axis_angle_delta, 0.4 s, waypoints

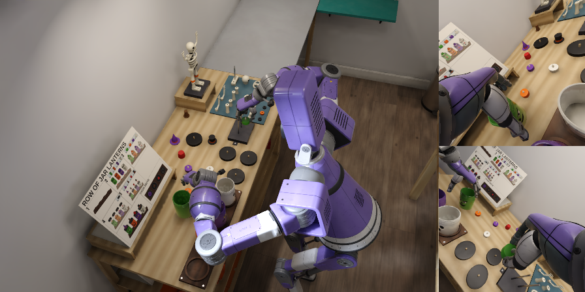R 403 -260 305, 0 0 -100, 94 34 0, 19, tips 15 23 125, 15 68 125, 6 45 63, -10 43 56. L 514 68 161, -1 1 -100, -89 45 1, 96, tips 16 10 123, 21 -104 125, 4 -104 125, -12 -105 122. Base. Camera 17 863 1552, 27 -58 -77, -93 -36 -6

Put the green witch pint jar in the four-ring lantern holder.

right position: 0.0 0.0 -0.1; rotation: -0.30 0.95 -0.13 0.1; gripper: 0.4; thumb: 0.1 1.3 -0.2; index: 0.2 -1.3 -0.3; middle: 0.0 0.0 0.1; ring: 0.0 0.0 0.0
left position: 5.8 4.3 -1.3; rotation: -0.37 -0.07 -0.93 1.6; thumb: 0.0 0.0 0.0; index: 0.0 0.0 0.0; middle: 0.0 -0.1 0.0; ring: 0.0 0.0 0.0
base: 0.0 0.0 0.0
